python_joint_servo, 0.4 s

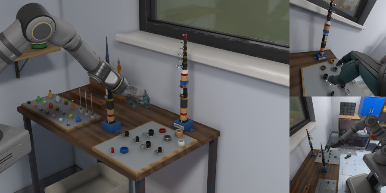R joints 53 45 30 100 66 -28 -32, 548 -287 148, 44 6 -90, 25 -97 6, 22, tips 13 15 105, 12 64 106, 5 37 63. Torso joints 564. Base. Camera -677 -905 748, 83 41 -38, 43 -90 -2
arm.servo_j([0.923, 0.782, 0.525, 1.747, 1.159, -0.488, -0.560])
arm.gripper.move(0.022)
arm.move_thumb(0.013, 0.015, 0.105)
arm.move_index(0.012, 0.064, 0.106)
arm.move_middle(0.005, 0.037, 0.063)
torso.move(0.564)
base.move(0.000, 0.000, 0.000)

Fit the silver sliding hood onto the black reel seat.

arm.servo_j([0.924, 1.088, 0.489, 1.431, 1.116, -0.531, -0.412])
arm.move_thumb(0.013, 0.016, 0.105)
arm.move_index(0.012, 0.063, 0.106)
